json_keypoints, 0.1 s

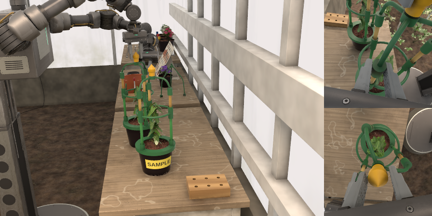R 550 58 467, 0 0 -100, -96 -29 0, 39. L 595 119 377, -19 -80 -58, -97 23 0, 21. Base. Camera 525 -1654 805, 8 94 -34, 99 -10 -4
{"right": {"points": [549.8, 57.9, 587.3, 577.9, 66.5, 467.2, 521.5, 49.5, 467.3]}, "left": {"points": [617.2, 214.7, 446.0, 575.1, 123.7, 376.9, 614.9, 114.5, 376.9]}, "base": [0.0, 0.0, 0.000]}

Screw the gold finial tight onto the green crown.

{"right": {"points": [550.5, 57.8, 587.2, 570.3, 79.5, 467.2, 529.8, 36.7, 467.2]}, "left": {"points": [617.6, 214.7, 445.8, 577.2, 123.3, 376.8, 613.3, 114.9, 376.7]}}
